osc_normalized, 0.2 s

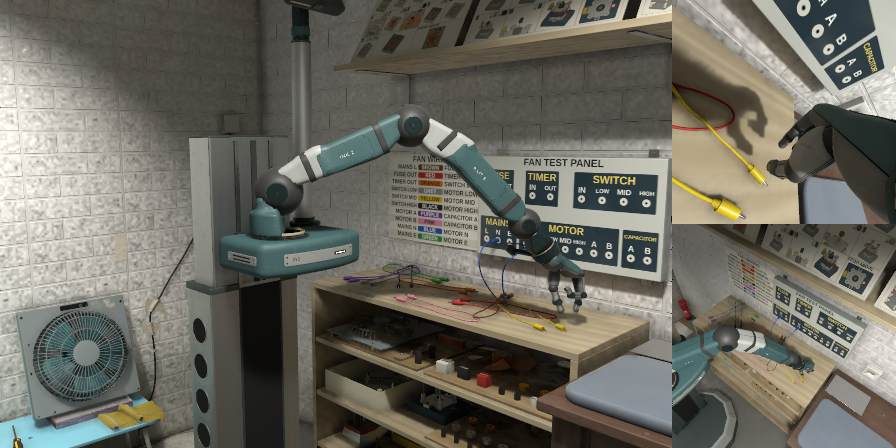R 520 520 53, 15 -8 -99, 49 87 0, 13, tips 15 27 124, 15 66 125, 7 43 74. Base. Camera 1189 -856 457, -73 67 -14, 68 74 -1

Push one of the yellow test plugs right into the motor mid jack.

[0.001, -0.007, -0.056, 0.000, 0.000, 0.000, 0.73, 0.000, 0.000, 0.000, 0.000, 0.000, 0.000, 0.000, 0.000, 0.000, 0.000, 0.000, 0.000]
